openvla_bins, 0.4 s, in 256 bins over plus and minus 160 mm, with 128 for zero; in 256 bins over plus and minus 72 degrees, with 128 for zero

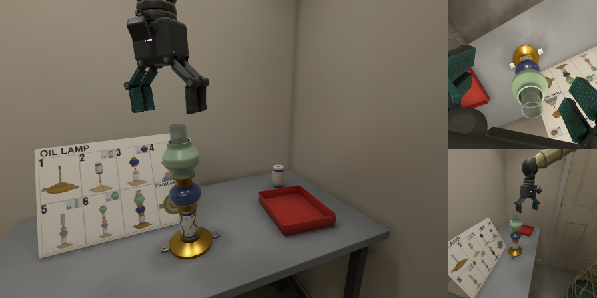R -104 -71 395, 4 95 30, -91 -9 41, 112. Base. Camera 422, -5 -95 -30

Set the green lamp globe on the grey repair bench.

127 107 180 129 153 136 255 128 128 128
